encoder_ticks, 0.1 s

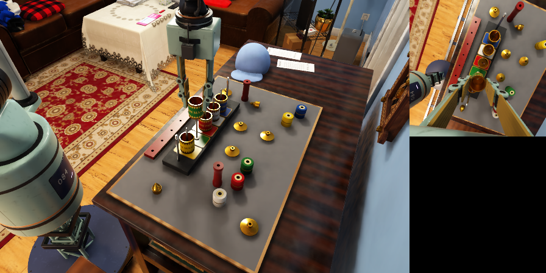R joints -9 20 124 0 37 115, 598 95 201, 0 0 -100, 97 -26 0, 47. Torso joints 186. Camera 622 -562 707, 0 70 -71, 100 0 0
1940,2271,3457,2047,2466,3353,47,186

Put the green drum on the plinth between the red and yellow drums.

1940,2275,3458,2047,2460,3353,41,186
